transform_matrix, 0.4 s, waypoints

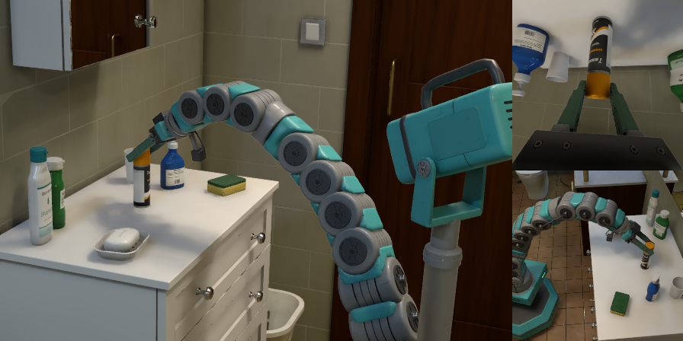R 767 9 859, 79 2 -62, -3 100 -1, 38. Camera -574 1308 1402, 59 -76 -30, -78 -62 4
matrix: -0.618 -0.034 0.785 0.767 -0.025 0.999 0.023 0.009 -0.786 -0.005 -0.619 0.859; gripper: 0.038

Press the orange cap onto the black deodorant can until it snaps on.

matrix: -0.633 -0.035 0.773 0.770 -0.026 0.999 0.023 0.010 -0.773 -0.006 -0.634 0.845; gripper: 0.000
